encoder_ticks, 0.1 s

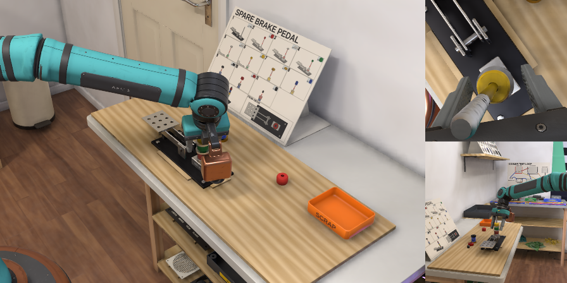R joints 55 8 98 25 80 74, 515 -478 91, 29 30 -91, 72 -70 0, 60. Camera -416 -1116 887, 69 45 -57, 54 -84 -1
2669,2138,3162,2332,2957,2887,60

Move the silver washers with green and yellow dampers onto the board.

2669,2139,3162,2332,2957,2887,20
